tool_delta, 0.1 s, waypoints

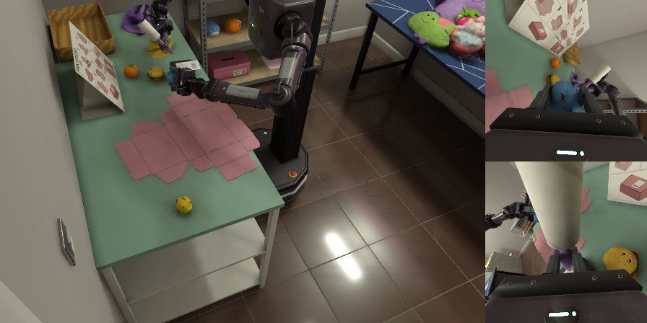R -334 1043 1652, 18 45 -88, -78 61 15, 20. L -267 1039 1409, -66 26 70, 8 -91 41, 59. Base. Camera 2015, 3 75 66, 100 -4 0

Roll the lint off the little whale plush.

R498511473500500500480 L504487513497508545498 B500500500
